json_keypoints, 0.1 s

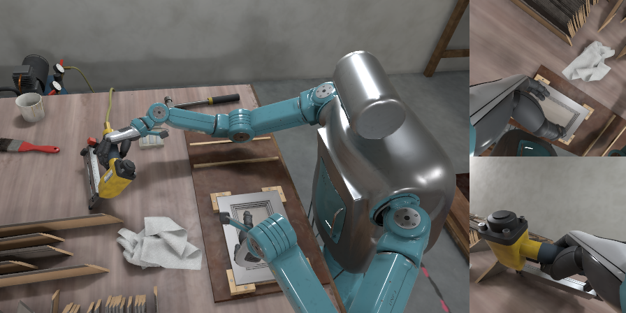R 793 -209 902, 39 58 -72, 83 12 54, 0, tips 15 44 122, 21 51 122, 4 51 122. L 464 157 1016, -14 -89 -44, -18 -41 89, 73, tips 15 -3 124, 21 -91 125, 4 -91 125. Base. Camera 645 662 1784, -19 -69 -70, -98 19 8
{"right": {"points": [746.8, -278.1, 987.9, 784.8, -209.7, 896.3, 801.5, -207.4, 907.2], "thumb": [14.5, 44.4, 122.0], "index": [21.3, 51.1, 122.3], "middle": [4.4, 50.7, 121.6]}, "left": {"points": [480.6, 264.2, 1067.9, 455.7, 138.5, 1056.9, 472.7, 176.4, 974.2], "thumb": [15.2, -3.1, 124.3], "index": [21.0, -90.5, 125.2], "middle": [3.8, -90.8, 125.0]}, "base": [0.0, 0.0, 0.000]}

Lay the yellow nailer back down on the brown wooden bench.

{"right": {"points": [731.9, -277.1, 970.1, 766.8, -211.8, 875.2, 783.9, -209.3, 885.3], "thumb": [24.5, 68.4, 110.0], "index": [19.4, 34.2, 113.6], "middle": [4.7, 48.8, 120.1]}, "left": {"points": [480.0, 264.5, 1067.9, 455.2, 138.9, 1056.8, 472.1, 176.7, 974.4], "thumb": [15.2, -3.2, 124.3], "index": [21.2, -90.6, 125.2], "middle": [3.8, -91.2, 125.5]}, "base": [-0.1, 0.0, 0.000]}
